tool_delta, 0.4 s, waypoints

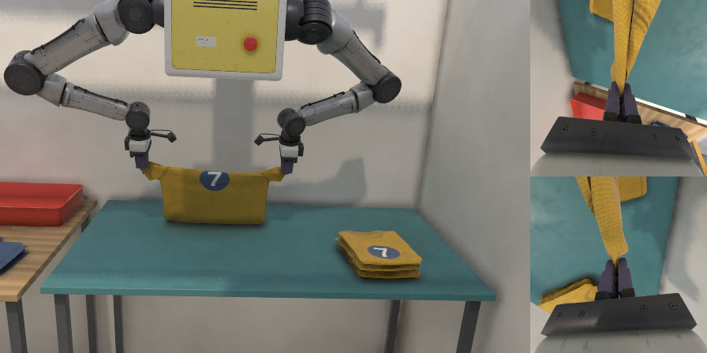R 94 435 1551, -1 96 27, -5 -27 96, 5. L -385 436 1528, -1 96 27, 5 27 -96, 4. Base. Camera 668, 1 29 96, 100 -5 0

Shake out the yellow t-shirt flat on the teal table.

R500459522499500500495 L500542522504500500497 B500500500
